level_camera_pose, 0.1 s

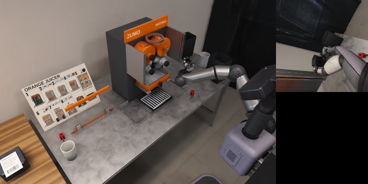R 317 730 1103, -11 -31 95, 85 46 25, 27, tips 13 18 104, 20 58 105, 5 57 105, -9 36 47. Base. Camera 1775, 0 68 74, 100 0 0
R579683526489469595585546525027t500500500i500500500m500500500r500500500 B500500500

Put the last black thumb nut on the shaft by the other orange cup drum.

R575678523471465589591519537012t501514497i499492498m501492498
